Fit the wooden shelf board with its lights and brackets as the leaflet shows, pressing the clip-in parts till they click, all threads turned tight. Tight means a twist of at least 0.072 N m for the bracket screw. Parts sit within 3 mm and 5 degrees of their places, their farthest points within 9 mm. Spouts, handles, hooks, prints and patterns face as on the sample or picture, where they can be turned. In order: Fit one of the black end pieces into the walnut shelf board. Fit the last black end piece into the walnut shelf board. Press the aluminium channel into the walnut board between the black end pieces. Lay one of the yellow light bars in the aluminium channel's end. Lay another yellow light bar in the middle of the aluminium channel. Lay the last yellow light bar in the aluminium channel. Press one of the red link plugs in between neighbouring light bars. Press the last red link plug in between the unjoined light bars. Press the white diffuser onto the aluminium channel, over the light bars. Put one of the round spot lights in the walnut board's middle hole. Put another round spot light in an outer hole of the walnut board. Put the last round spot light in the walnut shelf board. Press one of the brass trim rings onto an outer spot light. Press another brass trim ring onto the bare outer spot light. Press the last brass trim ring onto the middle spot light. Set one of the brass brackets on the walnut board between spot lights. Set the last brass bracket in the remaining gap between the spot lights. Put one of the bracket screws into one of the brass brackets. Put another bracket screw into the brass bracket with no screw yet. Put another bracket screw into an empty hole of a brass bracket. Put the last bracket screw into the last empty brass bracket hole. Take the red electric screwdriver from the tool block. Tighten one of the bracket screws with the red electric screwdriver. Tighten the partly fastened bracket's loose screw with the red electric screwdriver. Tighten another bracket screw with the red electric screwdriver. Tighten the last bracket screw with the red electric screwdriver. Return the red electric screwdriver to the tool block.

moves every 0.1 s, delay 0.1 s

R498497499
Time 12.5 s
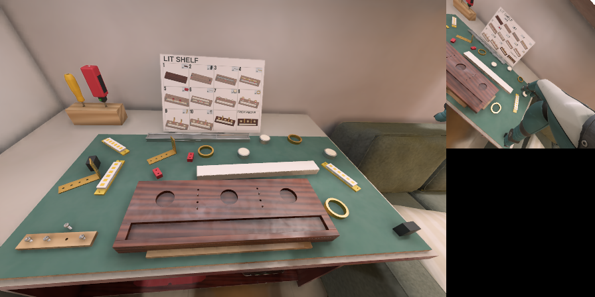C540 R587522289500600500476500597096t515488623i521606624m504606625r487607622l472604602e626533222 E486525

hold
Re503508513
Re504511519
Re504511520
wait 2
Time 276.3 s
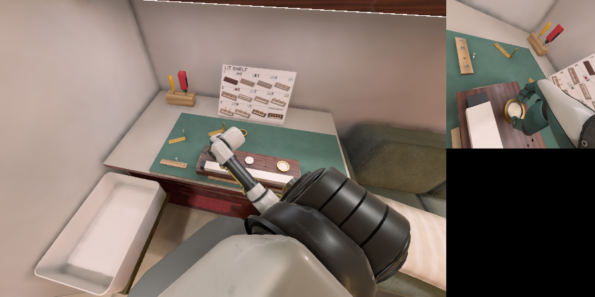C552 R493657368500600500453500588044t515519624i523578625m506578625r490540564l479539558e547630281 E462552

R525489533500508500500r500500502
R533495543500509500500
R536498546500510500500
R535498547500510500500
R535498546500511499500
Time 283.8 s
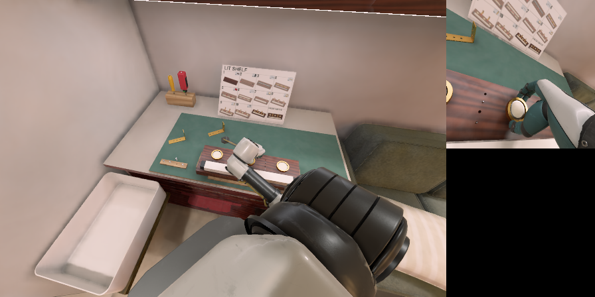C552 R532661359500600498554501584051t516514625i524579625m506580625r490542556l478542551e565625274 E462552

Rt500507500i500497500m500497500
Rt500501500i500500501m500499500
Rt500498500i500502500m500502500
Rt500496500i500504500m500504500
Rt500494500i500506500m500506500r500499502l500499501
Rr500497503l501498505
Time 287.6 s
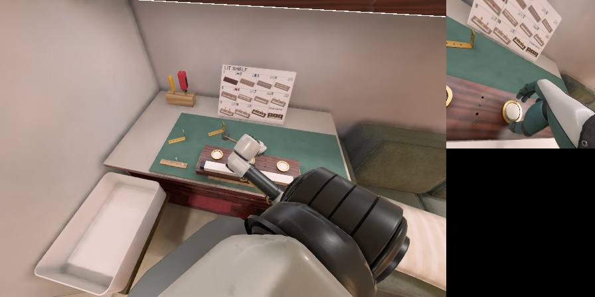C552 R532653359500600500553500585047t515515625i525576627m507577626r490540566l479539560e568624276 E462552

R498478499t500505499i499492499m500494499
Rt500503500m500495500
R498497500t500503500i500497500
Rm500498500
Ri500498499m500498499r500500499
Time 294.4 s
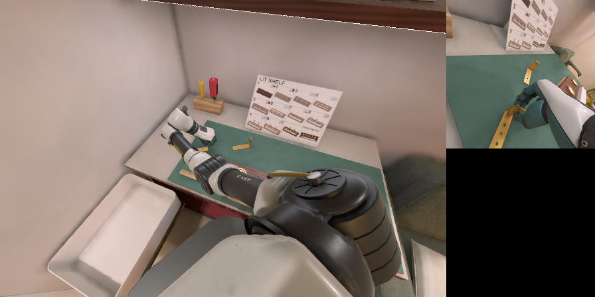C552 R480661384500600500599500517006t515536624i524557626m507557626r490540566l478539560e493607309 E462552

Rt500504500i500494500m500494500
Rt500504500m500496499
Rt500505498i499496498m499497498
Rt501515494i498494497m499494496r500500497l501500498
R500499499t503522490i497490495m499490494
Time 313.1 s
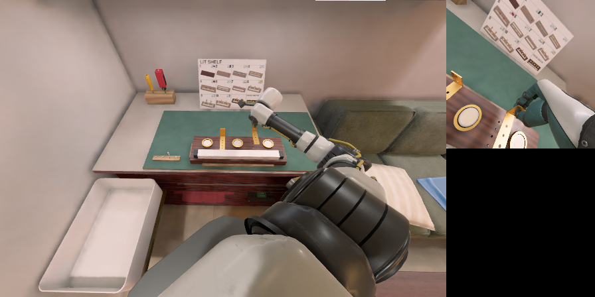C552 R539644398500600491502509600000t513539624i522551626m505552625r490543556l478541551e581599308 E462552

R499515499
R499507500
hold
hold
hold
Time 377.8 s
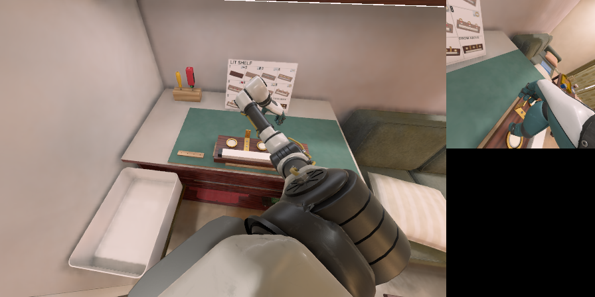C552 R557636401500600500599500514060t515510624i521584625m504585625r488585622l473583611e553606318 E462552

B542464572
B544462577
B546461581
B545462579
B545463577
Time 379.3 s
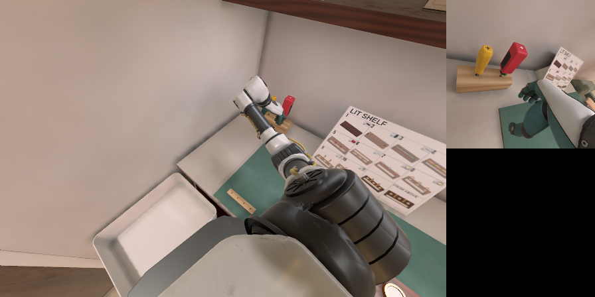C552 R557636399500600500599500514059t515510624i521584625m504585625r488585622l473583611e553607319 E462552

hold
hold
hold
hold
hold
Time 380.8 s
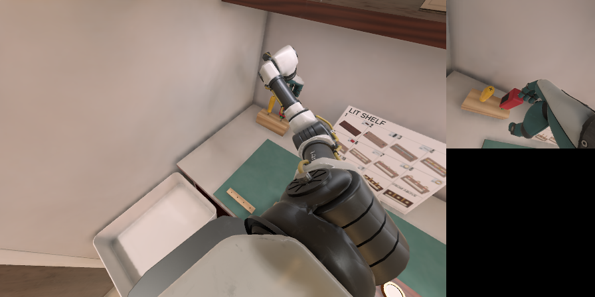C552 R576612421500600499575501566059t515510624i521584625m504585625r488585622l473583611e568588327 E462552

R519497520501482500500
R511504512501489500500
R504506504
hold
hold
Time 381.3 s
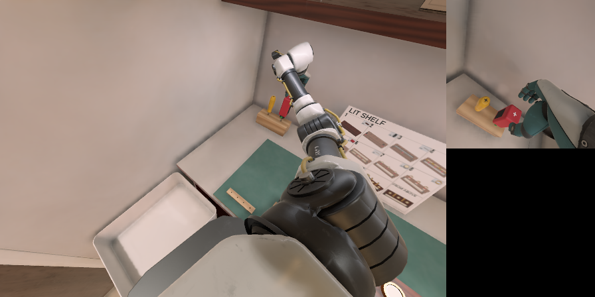C552 R582612427500600500562501579059t515510624i521584625m504585625r488585622l473583611e568584328 E462552

hold
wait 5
R497508497
R495518497
R496530497
R498535498
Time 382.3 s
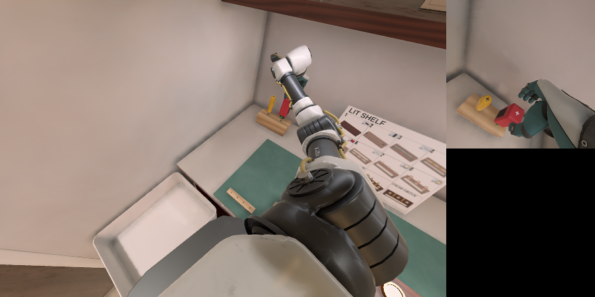C552 R581617427500600500562500579059t515510624i521584625m504585625r488585622l473583611e568587327 E462552

R499538498
R499536498
R500528498
R499521498t500505500i500495500m500495500r500495500l499503498
R499513498l499503498
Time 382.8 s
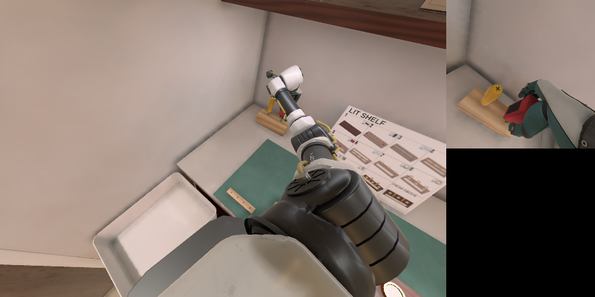C552 R581634427500600500562500579059t515510624i521584625m504584625r488585622l473583611e565593325 E462552

R499509498i500495500m500495500r500495500l499503498
R500503498t500504500i500495500m500495500r500495500l499503498
R500500498t500504500i500495500m500495500r500495500l499503498
Rt500504500i500495500m500495500r500495500l499503498
Rt500504500i500495500m500495500r500495500l499508498
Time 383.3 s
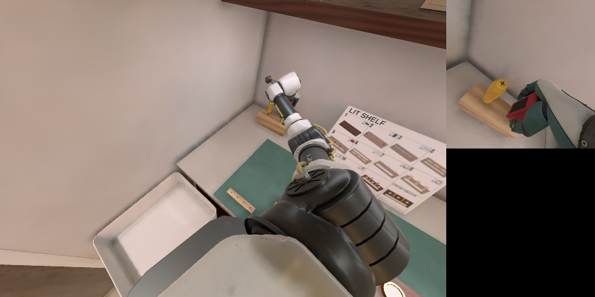C552 R581638427500600500562500579043t515517624i521575625m504576625r488576622l473582611e564594325 E462552

Rt500499500i500501500m500495500r500495500
Rt500507499i500496499m500498499r500495500
R499498498t502525494i500486497m500494498r500496499l500501500
Rt504540485i499478494m500490496r500494498l500499500
R499498498500500500500t504542482i499477493m501487495r501493498l500498501
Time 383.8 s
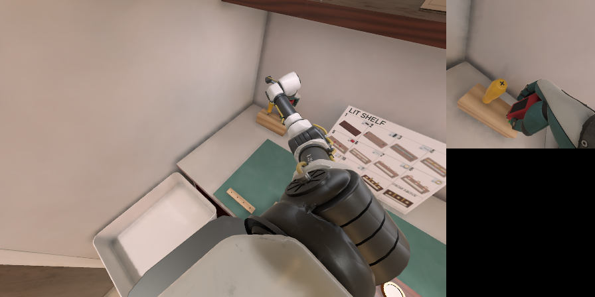C552 R581638427500600500562500579037t515521624i521573625m504573625r487572622l472590609e564594325 E462552

R499495498t504542482i499475492m501485495l500498501
R500490498t502541482i499474492
R500481499l500499500
R500469499l500501500
R499460498
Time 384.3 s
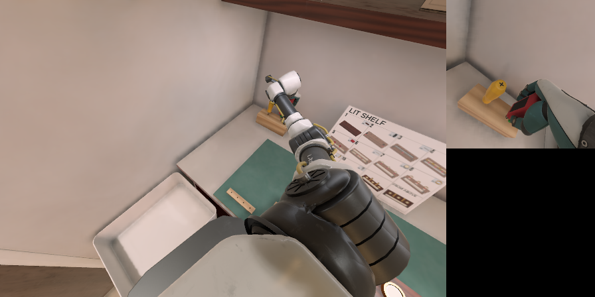C552 R581636427500600500562500578034t518523624i521572625m504573625r488570621l473586610e565593325 E462552

R499455497
R499456498
R499459498
R491462498t500541482
R477462497
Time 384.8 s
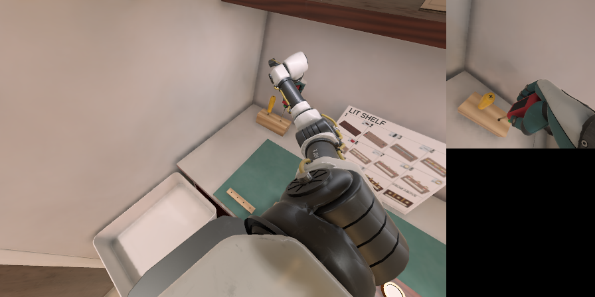C552 R580618427500600500562500578034t518523624i521572625m504573625r488570621l472587610e568587327 E462552

R462468496
R451480495
R449491496
R455496497
R469497497
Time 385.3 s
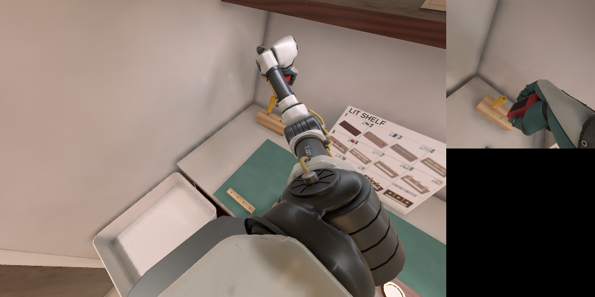C552 R561607426500600500562500578034t517523624i521572625m504573625r488571621l472587610e555589332 E462552

R485497497t499541482
hold
R501497498
hold
hold
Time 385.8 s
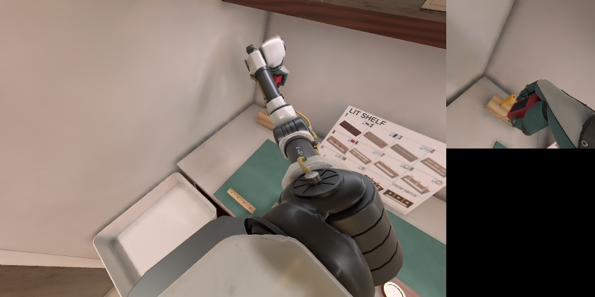C552 R556606425500600500562500578034t516523624i521572625m504573625r488571622l472587610e552590332 E462552

B497502495
B493506485
B488510474
B483515463
B478519453
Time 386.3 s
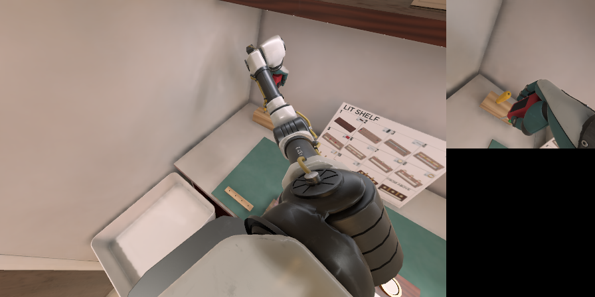C552 R556607425500600500562500579034t516523624i521572625m504573625r488571622l472587610e553590330 E462552

B475523444
B471526437
Rt499541482m501485495 B468528430
B467530426
B465533420
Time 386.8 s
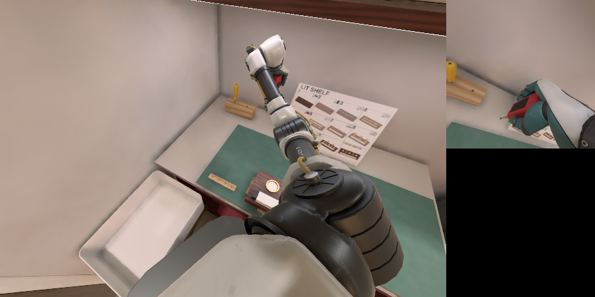C552 R556606425500600500562500579034t516523624i521572625m504573625r488571622l472587610e555590327 E462552

B464534418
B463534417
B463535418
B464534420
B466532424
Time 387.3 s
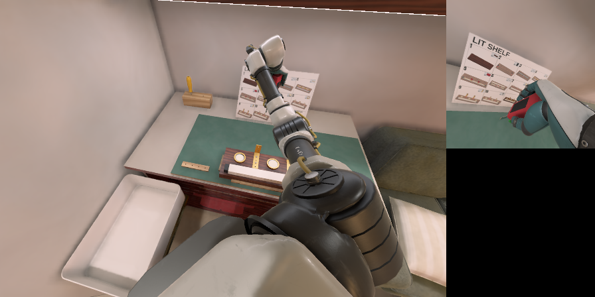C552 R555607425500600500562500579034t515523624i521572625m504573625r488572622l472587610e554590328 E462552

R499498499500500499500 B468530427
B471527434
R499498500 B475523443
B478519452
B482516460
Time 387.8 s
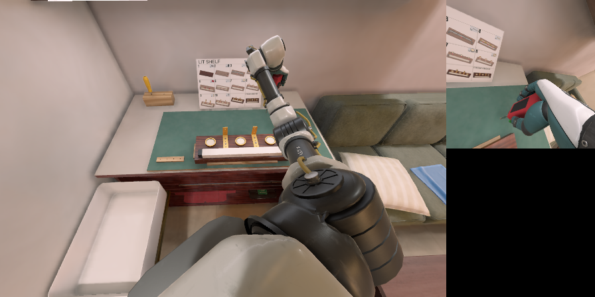C552 R556606426500600500562500579034t515523624i521572625m504573625r488572622l472587610e553590331 E462552

B487511471
B491507481
hold
hold
hold
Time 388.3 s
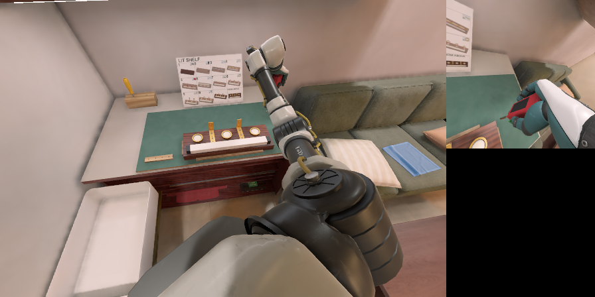C552 R556606426500600500562500579034t515523624i521572625m504573625r488572622l472587610e552590333 E462552

hold
hold
hold
hold
hold
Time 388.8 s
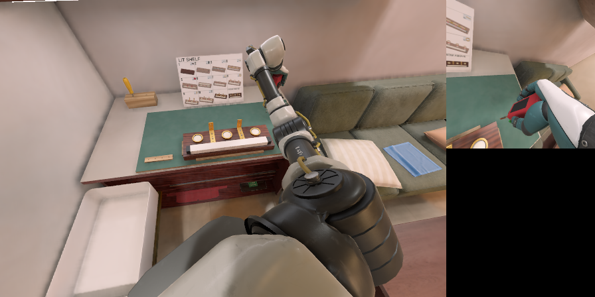C552 R556607425500600500562500579034t515523624i521572625m504573625r488572622l472587610e552590332 E462552

hold
hold
hold
R489500493500497500500
R477503487500493500500
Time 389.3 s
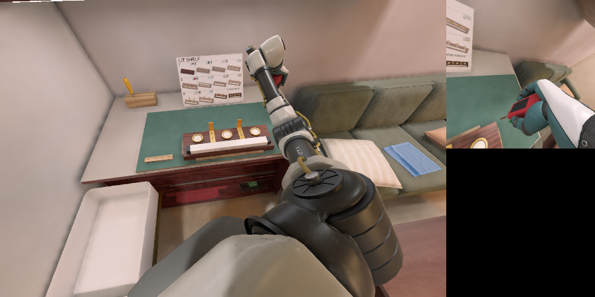C552 R556607426500600500562500579034t515523624i521572625m504573625r488572622l472587610e552590332 E462552

R463508481500488500500
R454511477500485500500
R449513475500484500500
R449514475500484500500
R455515478500485500500
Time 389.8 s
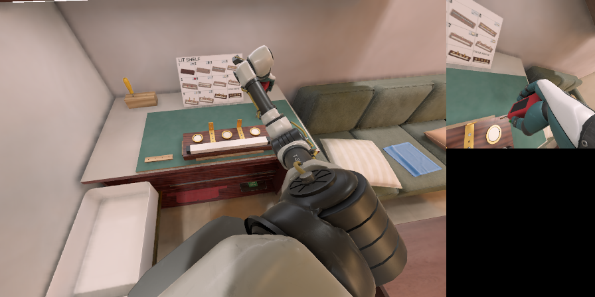C552 R536613417500600500544499590034t515523624i521572625m504573625r488572622l472587610e550601325 E462552

R463516481499487500500
R476515488500492500500
R488514493500496501500
R496508497
hold
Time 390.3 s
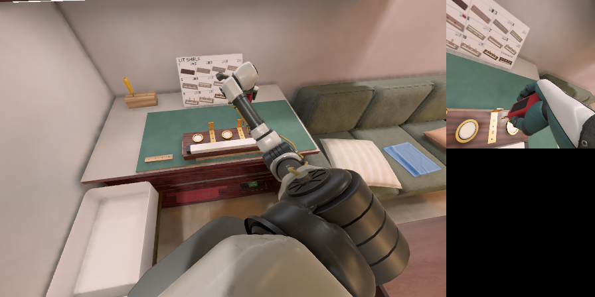C552 R524621411500600500530500596034t515523624i521572625m504573625r488572622l472587610e547608320 E462552

hold
hold
hold
R500497498
hold
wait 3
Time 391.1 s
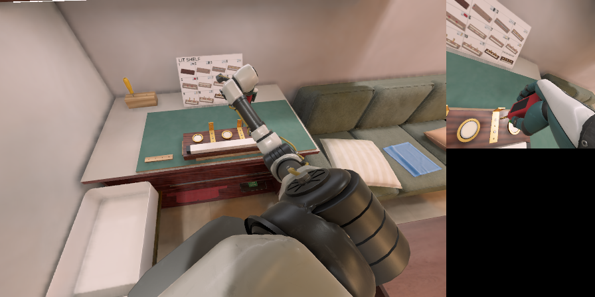C552 R523622410500600500530500596034t515523624i521572625m504573625r488572622l472587610e547608320 E462552

hold
Rt502541482r501492498
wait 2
R494501498500504499500
R490505497500507499500
R490507497500506499500
R496505498500503499500
R500503499
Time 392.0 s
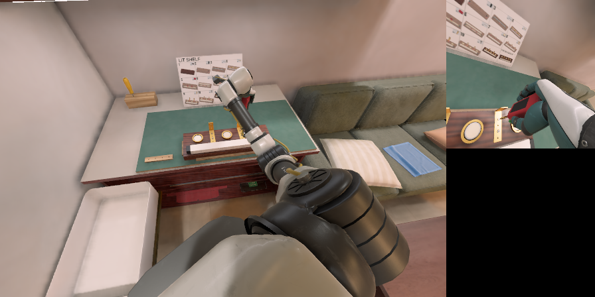C552 R521624410501600500536500593034t515523624i521572625m504573625r488572622l472587610e541610319 E462552

R501502498500501500500
R500503497499501500500
R500505497
R499508497498501500500
R499511497
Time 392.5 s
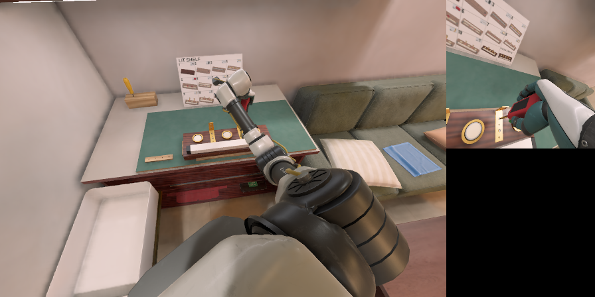C552 R521625410501600500537500593034t515523624i521572625m504573625r488572622l472587610e541610320 E462552

R500511497498501500500
R500511497498501500500
R500511498
R500512498498501500500t505542481i499476492m501486496r500494499
hold
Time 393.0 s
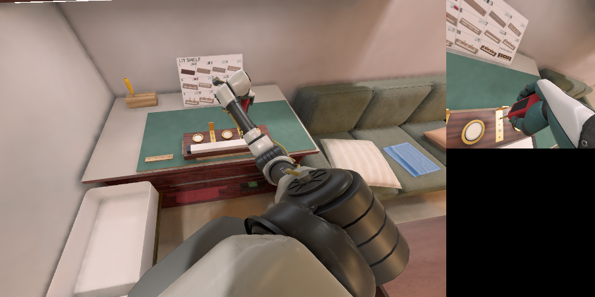C552 R521626411501600500539500592034t515523624i521572625m504573625r488571621l472587610e540610320 E462552

R500511497498501500500
R499511497
R499511497498501500500
R499511498498501500500
R500511498498502500500
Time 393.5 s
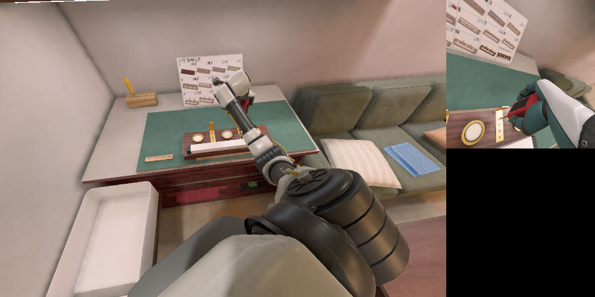C552 R521626411501600500540500592034t517524624i521572625m504573625r487571621l472587610e540610320 E462552

hold
R500511497
R499511497498501500500
R499511497
hold
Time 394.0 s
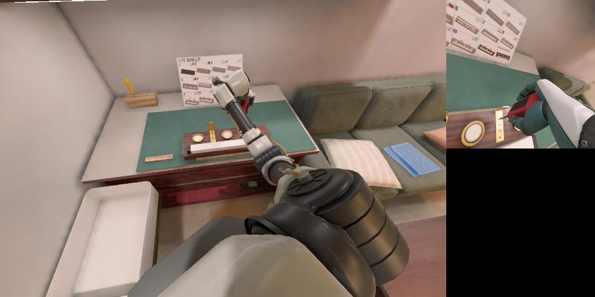C552 R521626411501600500542500591034t518524624i521573625m504573625r487571621l472587610e539610320 E462552

R500511497498501500500
hold
R500511497498501500500
R499511497498501500500
hold
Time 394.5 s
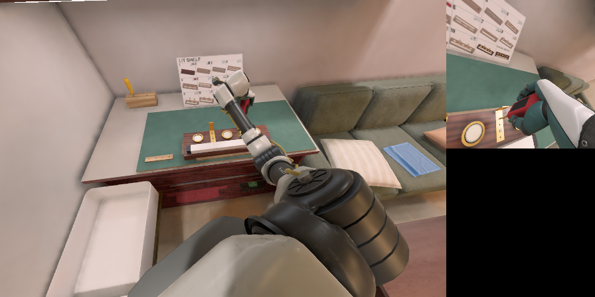C552 R521627411501600500543500590034t518524624i521573625m504573625r487571621l472587610e539610320 E462552

R499511497498501500500
hold
R500511497498501500500
hold
R499510498498501500500
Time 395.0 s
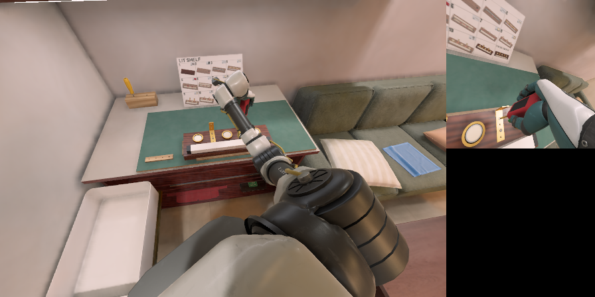C552 R521627411501600500544500590034t517524624i522572625m504573625r487571622l472587610e538610320 E462552

R499498500500500500500
Rt510543482i498478494r501492498
Rt516544482i498481495m500486496
Rt519545481i498483495
hold
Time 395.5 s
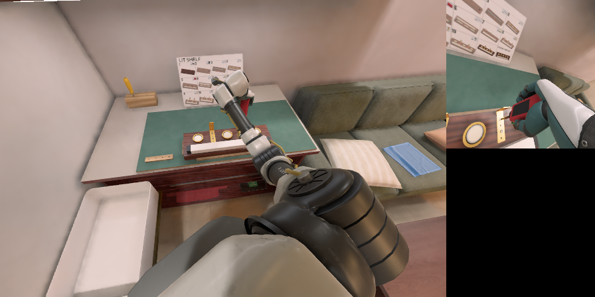C552 R521627411501600500543500591035t506521623i522568625m505573625r488575622l472587610e539610320 E462552

Rt520546480i498482494r499491498
R501498497500497499500
R500496496500491499500t521546479
R500495496500486500500t521546479
R499494496501484500500
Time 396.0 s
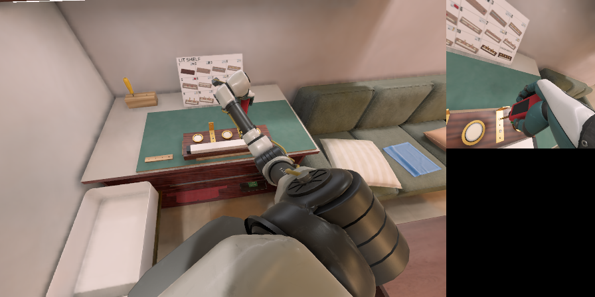C552 R521627410501600499534500594035t511522624i522570625m505573625r487575622l472587610e543610319 E462552

R499494496501484500500t518545479i498479493
R498494496501484500500
R497494496500484500500t512543480i498476492r500493498
R497494496500483500500
R498493496500483500500t507541480i498473491m500486495r500495499
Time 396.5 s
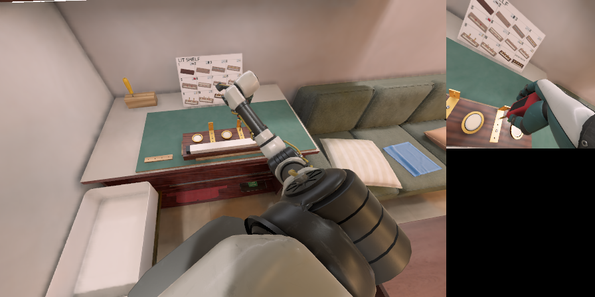C552 R520626409501600500505500600034t523524624i522573625m504572625r487569621l472587610e553609317 E462552

R499493496500483500500
R499493496500488501500t501540481
Rm501489496r501497500
Rt494538483r501497500
hold
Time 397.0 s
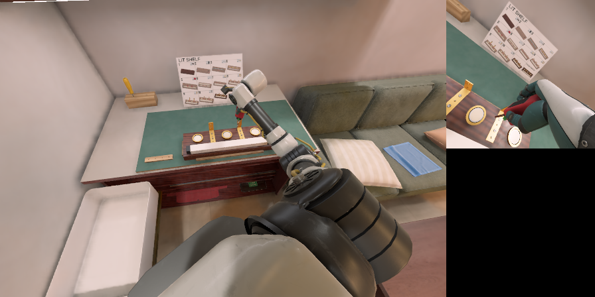C552 R520625408501600501484500599030t531526623i521573625m503570625r488564620l472587610e560606317 E462552

R501498499500500500500t492538483r500497500
R501498499
Rt492539483r500498500
R500495498t492539483m501489496r501500500
R500485498500501500500t491539483
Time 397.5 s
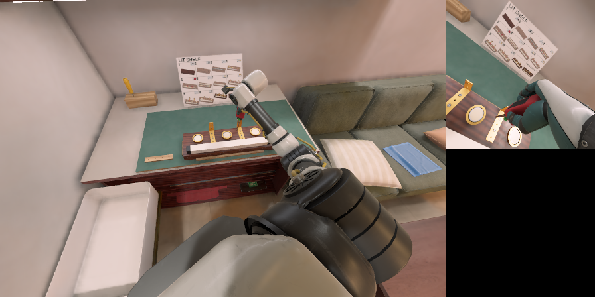C552 R520626408501600500484500599031t528526623i521573625m503570625r487564621l472587610e560606317 E462552

R501476497500504499500r500498499
R504474493500512498500t493539482i499474492r500493498
R507479490500519497500
R509488488499524496500
R509495488499524496500
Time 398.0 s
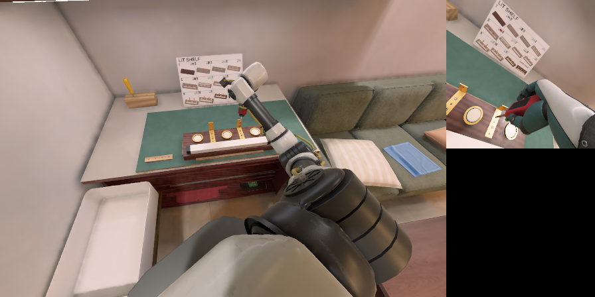C552 R523617406503600500502500600033t523525624i521573625m503572626r487567622l472587610e556606319 E462552

R508503488500522496500t494540482m502487495
R507507490500518497500
R505510493500511498500
R502509496500505499500
R500506498t494541482r502491497
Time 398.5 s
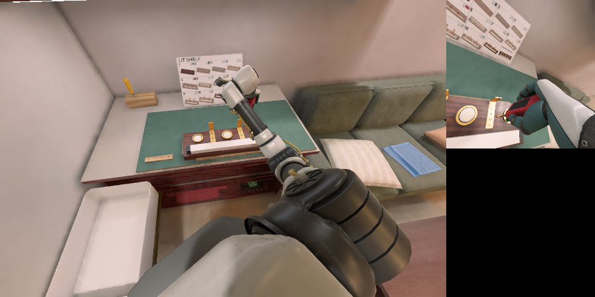C552 R526620402507600498530500595033t521524624i522572625m504572626r487567622l472587610e550610317 E462552

hold
hold
hold
Rt495542481i498477492r501491497
hold
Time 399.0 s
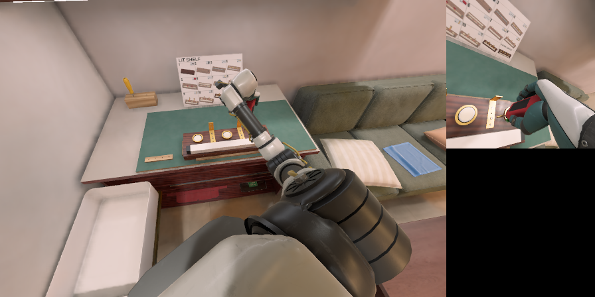C552 R526622402507600498531500595034t519523624i522572625m504572626r488568622l472587610e550610316 E462552

hold
R493500498500504499500
R488504497499506498500
R487505496499505499500
R493504497500503499500
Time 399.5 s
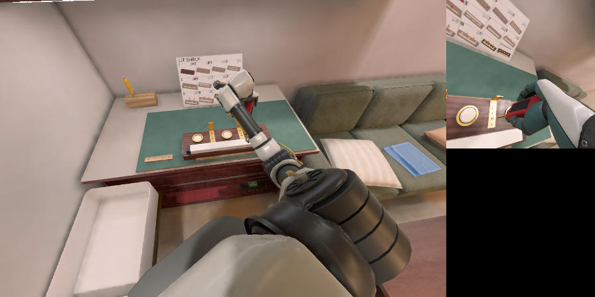C552 R524623402508600497535500594034t517523624i521571625m504572626r488569622l472587610e544612316 E462552

R499502499
R501502499
R501503498499501500500
R500505497t499542481i500478493m501487495r501491497
R500508497498501500500
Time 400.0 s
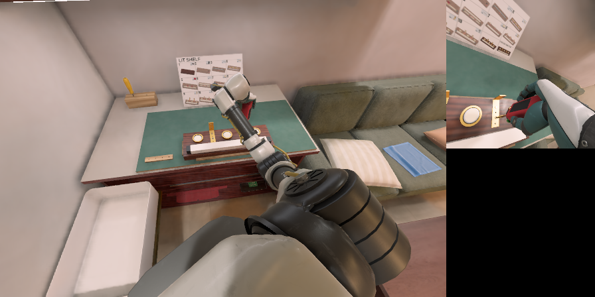C552 R523625402509600497537500593034t516522624i521571625m504572626r488569622l472587610e542613316 E462552

R500510497
R500511497498501499500
Ri498480494m500488496r501492498
R500510498498501500500
R500510498498501500500t504543481i498478493m500487496r500495499
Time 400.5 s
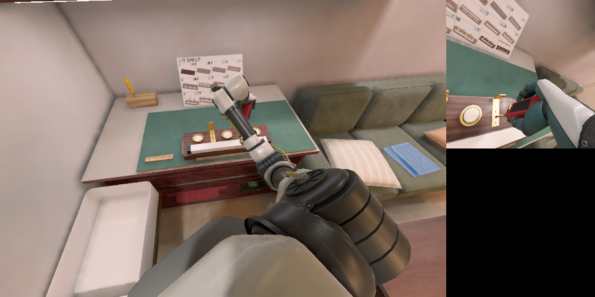C552 R523626402509600496539500592034t516522624i522570625m504572625r488570621l472587610e542613317 E462552

R500511498498501500500
R499511498498501500500
R499511498498501500500
hold
R500510497498501500500
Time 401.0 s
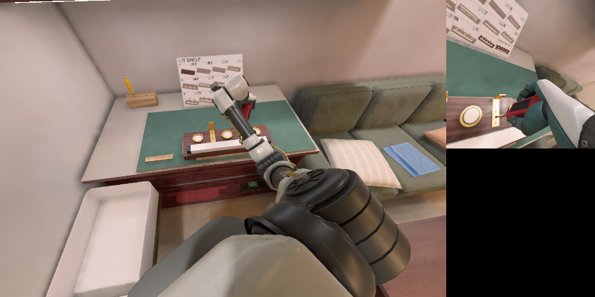C552 R523626403509600496540500592034t517523624i522571625m503572625r487570621l472587610e541613317 E462552

R500511497
R500511497498501500500
hold
R499511497498501500500
hold
